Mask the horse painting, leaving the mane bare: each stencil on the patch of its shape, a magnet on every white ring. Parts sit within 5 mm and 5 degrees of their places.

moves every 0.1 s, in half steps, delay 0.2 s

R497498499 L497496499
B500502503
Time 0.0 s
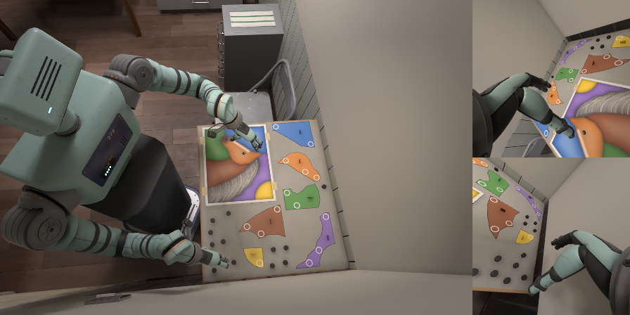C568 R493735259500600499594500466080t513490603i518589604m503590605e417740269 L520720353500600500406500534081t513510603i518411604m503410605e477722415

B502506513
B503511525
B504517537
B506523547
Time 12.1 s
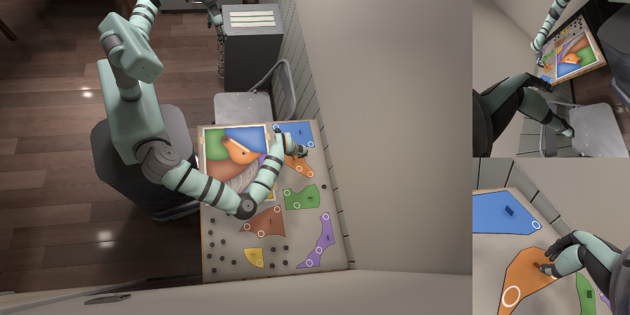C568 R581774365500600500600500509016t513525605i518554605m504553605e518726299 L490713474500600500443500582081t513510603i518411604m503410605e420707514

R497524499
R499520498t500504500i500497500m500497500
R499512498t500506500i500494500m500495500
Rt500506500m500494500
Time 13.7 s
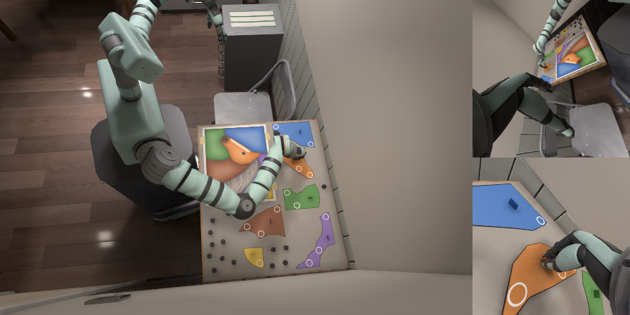C568 R580779365500600500600500509000t513533605i518545606m503544606e517729299 L490713474500600500443500582081t513510603i518411604m503410605e420707514

R494456499500494500500
R490456500498484501500
R483462500500470500500e498474479
R474470501500456500500
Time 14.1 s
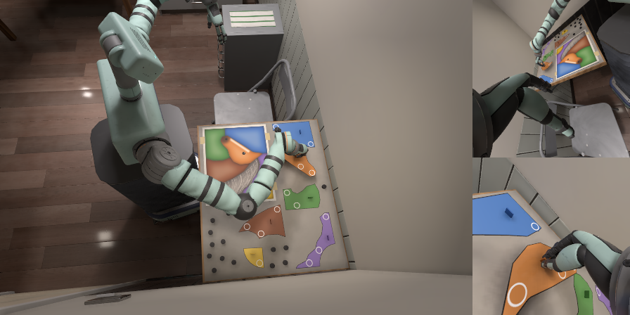C568 R580770365500600500599500511000t513533605i518544606m503544606e518725298 L490713474500600500443500582081t513510603i518411604m503410605e420707514

R464478500500444500500
R457486500500432500500
R451490499501428502500
R448492499501426502500
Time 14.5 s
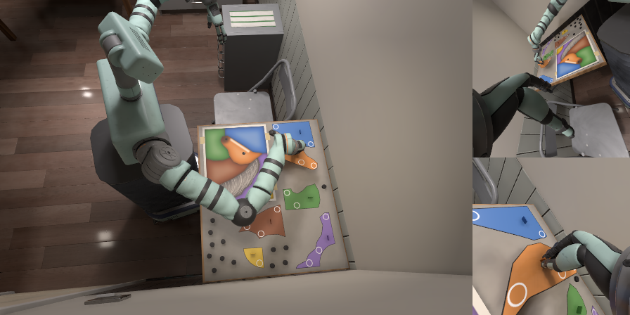C568 R575764366500600499591500542000t513533605i518544606m503544606e516720291 L490713474500600500443500582081t513510603i518411604m503410605e420707514

R448494502502426499500
R448498502500426500500 L497498499
R448498502501426502500
R446498503501426502500
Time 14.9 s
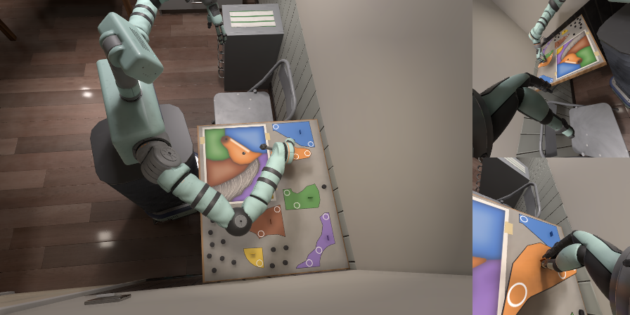C568 R564763366501600499555500584000t513533605i518544606m503544606e512718284 L490713474500600500443500582081t513510603i518411604m503410605e420707514

R445498501501426502500
R445498501501424502500
R446498503498424501500
R448498502498426501500
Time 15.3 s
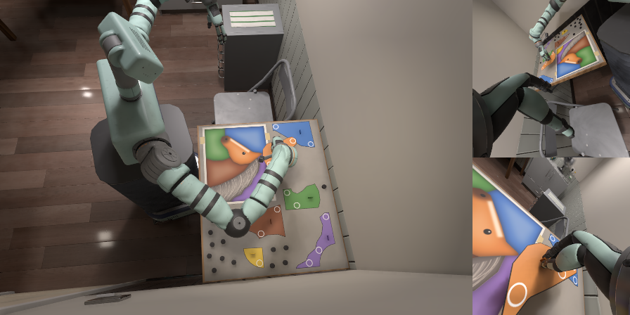C568 R553763366501600500502500600000t513533605i518544606m503544606e512720284 L490714474500600500443500582081t513510603i518411604m503410605e420707514

R446498503500426500500
R446498503500426500500
R445500501498424501500
R445502501498424501500
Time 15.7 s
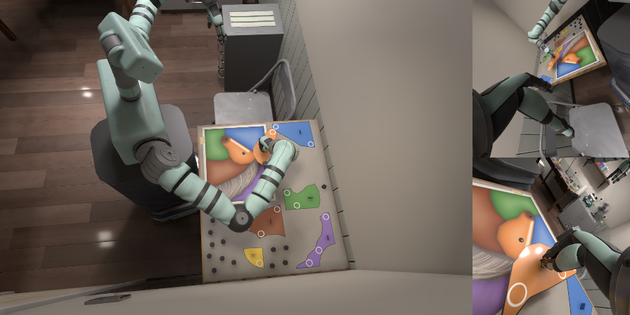C568 R541763367501600500447500585000t513533605i518544606m503544606e514721289 L490714474500600500443500582081t513510603i518411604m503410605e420707514

R446508503498426501500
R448518502498426501500t500510497
R452524501498432501500
R460526501500442500500
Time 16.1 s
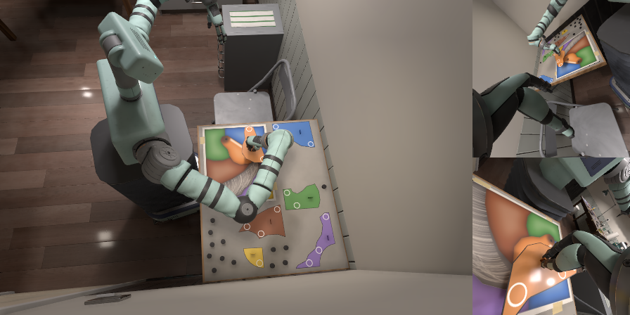C568 R529764367501600500410500543000t513533605i518544606m503544606e518722296 L490714474500600500443500582081t513510603i518411604m503410605e420707514

R468522500500454500500
R477516499500470500500
R487510499500484500500
hold
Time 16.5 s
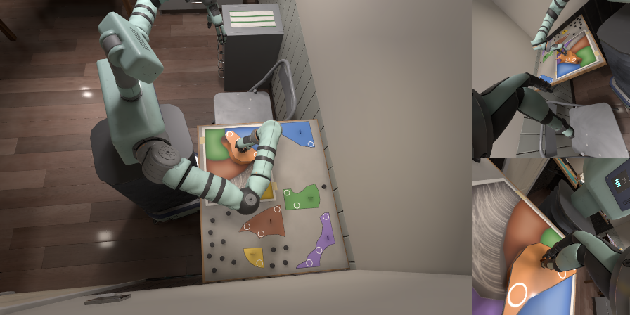C568 R521770368500600500400500499000t513533605i518544606m503544606e520724303 L490714474500600500443500582081t513510603i518411604m503410605e420707514

R496498498500498500500
hold
hold
hold
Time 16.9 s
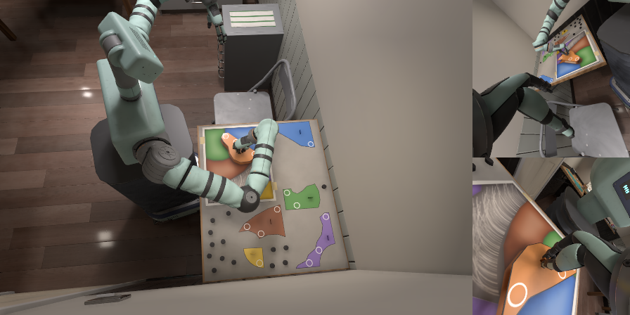C568 R519772368500600500400500491000t513533605i518544606m503544606e520725304 L490714474500600500443500582081t513510603i518411604m503410605e420707514

R500514500498496504500
R500530500496490505500
R500530500497492502500
R499522498498498501500
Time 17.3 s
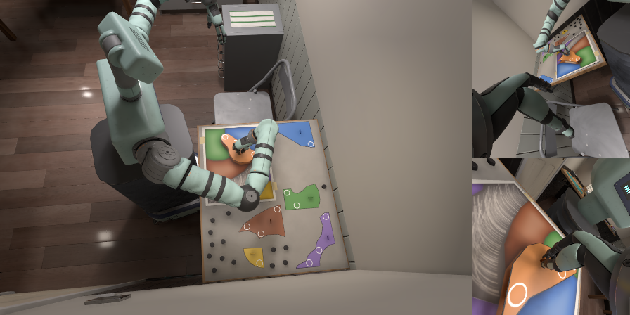C568 R519774368498600499401498488000t513533605i518544606m503544606e521726305 L490714474500600500443500582081t513510603i518411604m503410605e420707514

R499514498
R499506498
R499502498
hold
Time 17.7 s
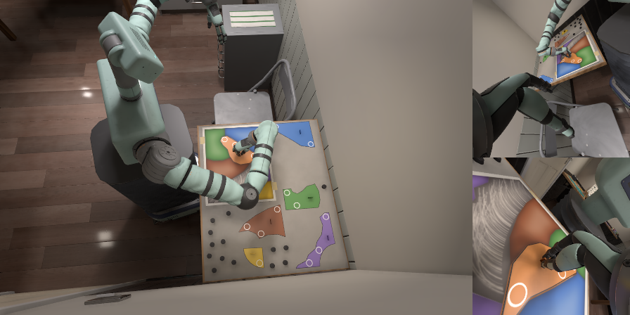C568 R519779368497600498401497486000t513533605i518544606m503544606e520729307 L490714474500600500443500582081t513510603i518411604m503410605e420707514

hold
Rt500508497i499495498m501497499
Rt500503499i500498499m500499499
Rt500499500i500501500m500501500
Rt500499500i500501500
Rt500498500i500502500m500502500
Rt500498500i500503500m500503500
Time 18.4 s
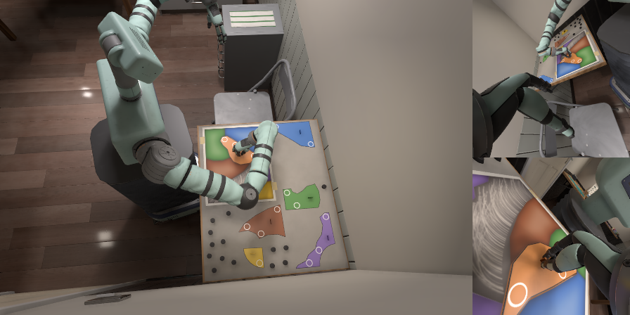C568 R519779368497600498401497486001t513532605i518546606m503545606e520729308 L490714474500600500443500582081t513510603i518411604m503410605e420707514

Rt500495500i500505500m500506500
R498496497t500493500i500507500m500508500
R498492497t500495499
R499484498
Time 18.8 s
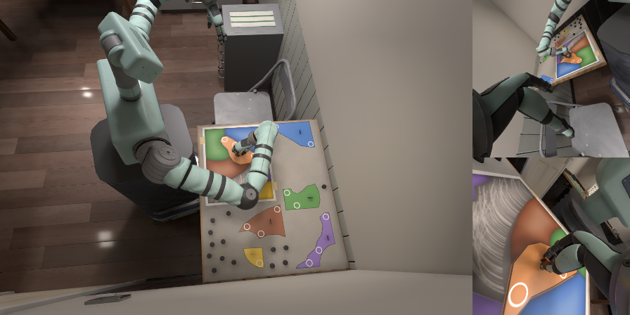C568 R519779368497600498401497486008t513528605i518549606m503549606e520729308 L490714474500600500443500582081t513510603i518411604m503410605e420707514

R499474498m500501499
R502468496500504500500
R509468489503512501500e499490484
R519472478504526499500
